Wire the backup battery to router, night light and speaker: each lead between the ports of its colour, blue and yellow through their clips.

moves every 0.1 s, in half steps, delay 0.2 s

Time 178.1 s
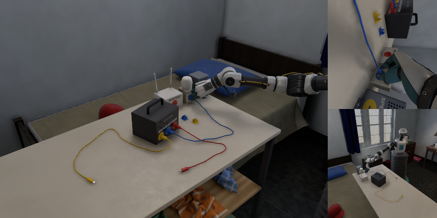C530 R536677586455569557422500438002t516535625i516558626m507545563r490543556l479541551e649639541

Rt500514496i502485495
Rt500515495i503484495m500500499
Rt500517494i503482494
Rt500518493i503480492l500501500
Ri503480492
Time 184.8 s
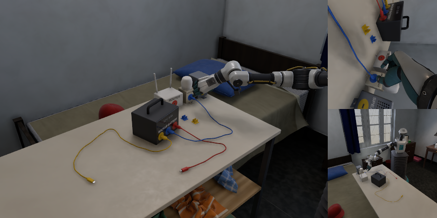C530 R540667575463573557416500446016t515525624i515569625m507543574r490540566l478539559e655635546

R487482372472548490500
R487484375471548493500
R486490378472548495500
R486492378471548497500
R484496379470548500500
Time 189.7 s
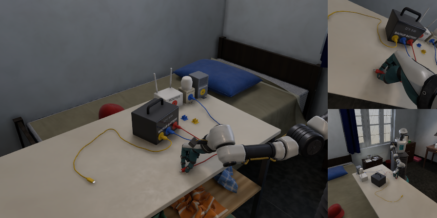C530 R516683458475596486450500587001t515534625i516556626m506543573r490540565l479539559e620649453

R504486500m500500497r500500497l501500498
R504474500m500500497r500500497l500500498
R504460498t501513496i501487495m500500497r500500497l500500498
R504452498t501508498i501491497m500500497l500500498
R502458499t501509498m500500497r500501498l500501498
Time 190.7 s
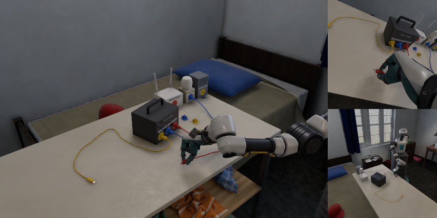C530 R516674458475596486450500587001t515534625i516557626m507544564r491541558l479541552e619647452

R512492498500490500500r500502499
R526488497498478501500
R543484499496462505500
R556478499494448506500
R565476499494436506500
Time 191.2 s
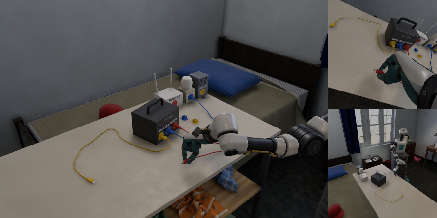C530 R518673458476596484444500583001t515534625i516557626m507545564r490543557l478541552e621650452

R572474497494430506500t502511497i501489497
R578476496496428502500t502513496i502488496
R581480494502428499500t502514496i502486495m500500499l500500499
R583484493506426499500t503516495i503484494
R586486494508426498500t503518494i503483493
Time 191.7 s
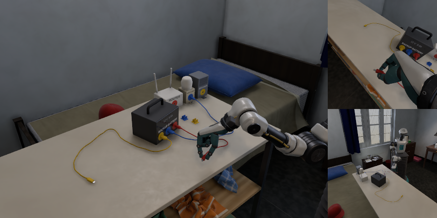C530 R535668457486594469409500541001t515535625i516557626m507545564r490543556l478541552e633665462

R587486500508426498500i503482492
R587488509506426499500t502518493r500500499
R585492522503426501500i503482493
R584496534500424500500
R584500545499426498500
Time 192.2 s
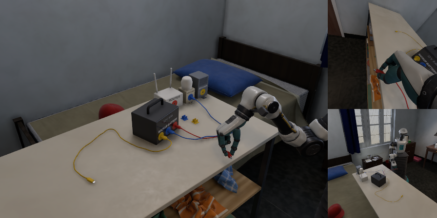C530 R557665458506596473402499478000t515535625i516556626m507545563r490543556l478541551e639670481

R583502555499426498500
R580506568499428498500
R574510578498432496500
R566514592499436498500
R556520602502436504500
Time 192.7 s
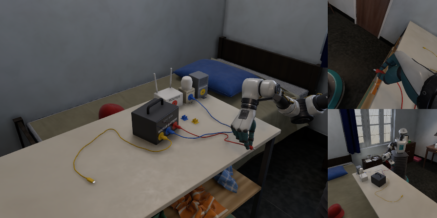C530 R579666471520596483437500422000t515535624i516557626m507545563r490543556l478541551e648658525

R544524610502440508500
R531528615501444511500
R516530609500454509500
R506534595499464507500
R501534572500476504500
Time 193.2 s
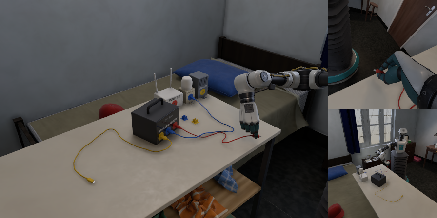C530 R592673498522598497487500401000t515535624i516557626m507545563r490543556l478541551e657632547

R497532549502484504500
R498524526
R501514511t502512496i502487495l500501500
R501506502t502508498i502491497
R502500499
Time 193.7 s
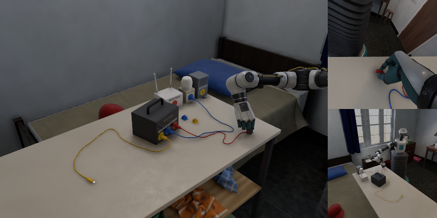C530 R591682515518598500508499400000t515535624i516557626m507545563r490543556l478541551e656635546

Rr500500501l501500501
Ri501491497m500500501
hold
Rt501507498i501494498
Rt500502500i500498500m500500499
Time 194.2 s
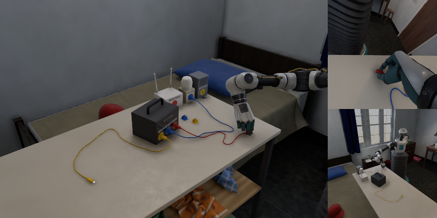C530 R591683515518598501508499400002t515534625i517557626m507545563r490543556l478542551e656635546

Rt500499500i500501500m500500499
Rt500496500i500503500
Rt501495499i500506499m500500501
Rt500493499i499509499m500500502r500498503l500498502
Rt500495500i499506500m500499507r500499503l500499503
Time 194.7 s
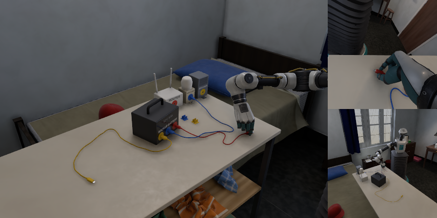C530 R591683515518598501508500400005t515532625i516558626m507545563r490543557l478542551e656635546

Rt500499500i499503500m500499505r500497504l501498505
R502494499i499500500m500498505r500499505l500499504
R502488499t500502500m500499504r500499505
R502480499i500499500r500500504l500500502
R504464498
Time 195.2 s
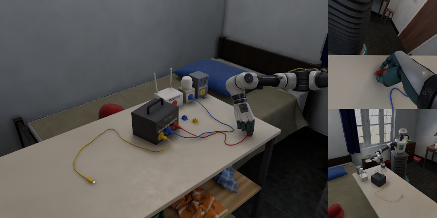C530 R591683515518598501508500400013t515527624i515566626m507543569r490540562l479540556e656635546

R503450496m499501502l501500502
R502448499r500500501
R502458499
R504478498m500501501
hold
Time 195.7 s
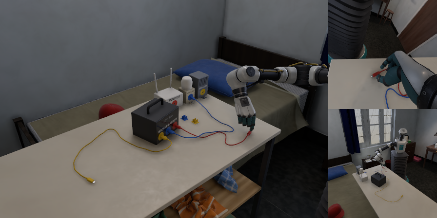C530 R591674515518598501508500400011t515528624i515566626m506543573r490540566l479539559e656629549

Rm500500501
R502496499
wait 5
Rt500495501i499507501
Rt500482502i499520502
Rt500469501i500532500
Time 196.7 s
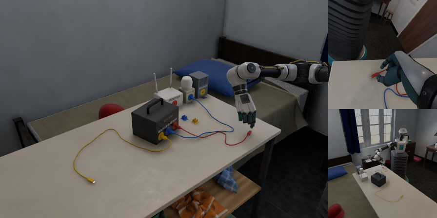C530 R591672515518598501508500400012t515528624i515566626m506543574r490540566l479539559e656627549

Rt500467498i501531497
Rt500477496i501520496
hold
hold
hold
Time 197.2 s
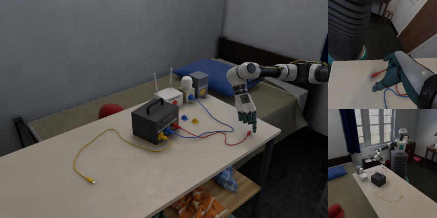C530 R591672515518598501508500400066t515492624i515603625m506543574r490540566l479539559e656627549

hold
B501497499
B505487494
B511474488
B516463483
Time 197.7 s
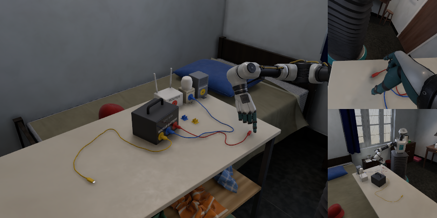C530 R591671516518598501507500400072t515488623i515606624m506543574r490540566l479539559e656627550

B517459482
B514464484
B509479490
hold
hold
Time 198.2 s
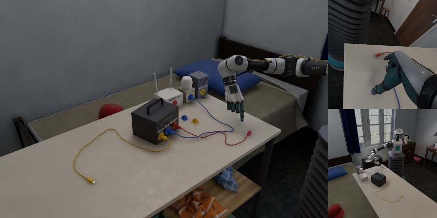C530 R584673541518598499501499400072t515488623i515606624m506543574r490540566l479539559e652627568

hold
hold
hold
hold
hold
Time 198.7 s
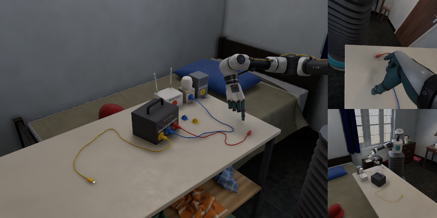C530 R585672540518598500501500400072t515488623i515606624m506543574r490540566l479539559e652627570

hold
hold
hold
hold
R488500500500510500500t500508502i500496502
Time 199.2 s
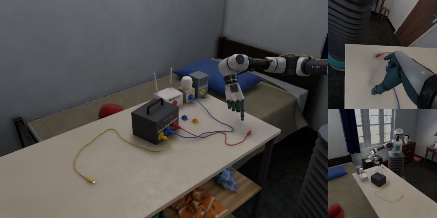C530 R585672540518598500501500400072t515488623i515606624m506543574r490540566l479539559e651627570

R472502499502522499500t500516500i499489501
R447508499504540500500t500516497i500488501
R427514499506556499500t500512493i500487495
R411516500506568499500t501511487i500487488
R409516500505570497500t501511486i501487483
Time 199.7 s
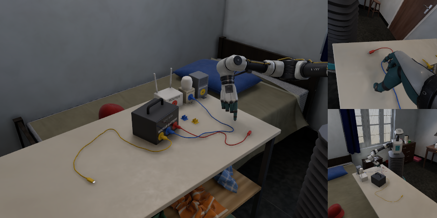C530 R577673540518598498481501402049t515504622i515593625m506543574r490540566l479539559e649631568

R409516500505570497500t501512490i501489488
R416514500505566497500t501512495i501490494
R435512501504550500500t501510498i501490499
R457508501503534501500t501509499i502488500
R479504500503518501500i501495500
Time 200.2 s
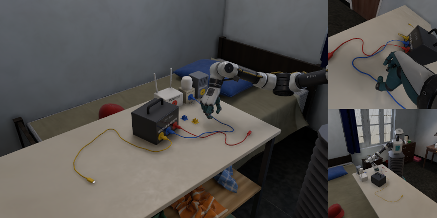C530 R554678540519598490430506429021t517522607i516573608m506543574r490540566l479539559e639645556

Rt500504500i500495500
Rt500499500i500499499
Rt500496499i501495498m500500499r500500499
Rt500499500i500499500m500501500r499500500
Rt500501500i500498500r500500499
